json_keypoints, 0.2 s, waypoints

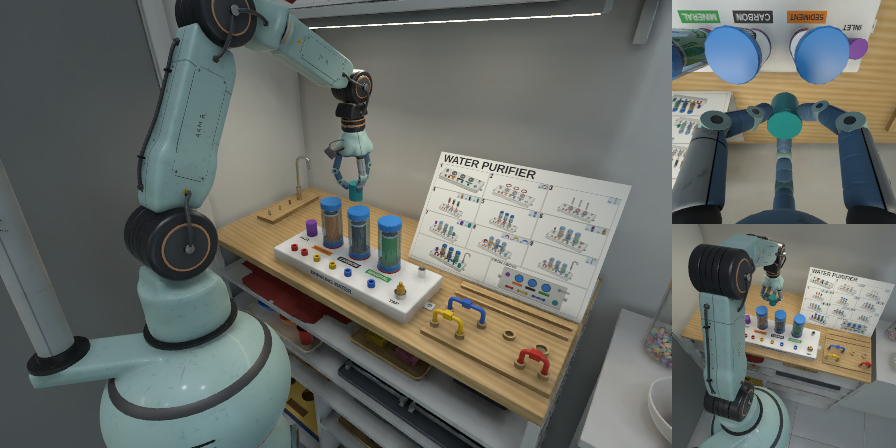R 309 -375 205, 1 -1 -100, 98 19 1, 30, tips 0 -22 146, 20 13 145, -21 12 146. Base. Camera -599 -226 591, 87 -9 -48, -13 -99 -5
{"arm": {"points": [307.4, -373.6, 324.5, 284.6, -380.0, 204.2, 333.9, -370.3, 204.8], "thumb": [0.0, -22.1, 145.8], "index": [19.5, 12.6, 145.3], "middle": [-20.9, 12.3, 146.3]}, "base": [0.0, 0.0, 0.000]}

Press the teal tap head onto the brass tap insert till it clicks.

{"arm": {"points": [252.7, -367.1, 346.5, 236.0, -371.6, 226.4, 271.0, -364.7, 226.6], "thumb": [0.0, 7.4, 128.2], "index": [-14.0, -8.5, 119.7], "middle": [16.1, -9.6, 117.4]}, "base": [0.2, 0.0, 0.000]}
